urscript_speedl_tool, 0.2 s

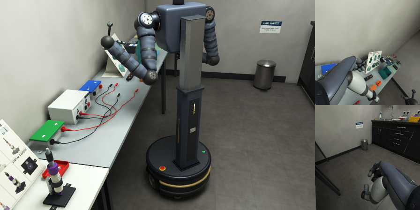R 194 781 2156, -22 79 57, 93 -1 37, 13, tips 17 27 106, 17 67 107, 6 43 74, -10 40 66, -22 39 59. L -268 473 1623, 52 37 77, 84 -6 -54, 91, tips 15 12 123, 19 -106 124, 4 -83 122, -13 -89 123, -27 -97 106. Base. Camera 885, -1 50 87, 100 2 0

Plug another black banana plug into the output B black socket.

speedl(in_tool([0.000, 0.000, 0.000, 0.00, 0.00, 0.00]), a=5) # right
rq_move(221) # right
set_thumb([0.000, 0.000, 0.000]) # right
set_index([0.000, 0.000, 0.000]) # right
set_middle([0.000, 0.000, 0.000]) # right
set_ring([0.000, 0.000, 0.000]) # right
set_little([0.000, 0.000, 0.000]) # right
speedl(in_tool([0.000, 0.000, 0.000, 0.00, 0.00, 0.00]), a=5) # left
rq_move(65) # left
set_thumb([0.000, 0.000, 0.000]) # left
set_index([-0.008, 0.000, 0.000]) # left
set_middle([0.008, 0.105, -0.165]) # left
set_ring([0.008, 0.133, -0.197]) # left
set_little([0.024, 0.203, -0.157]) # left
set_base([0.000, 0.000, 0.00])
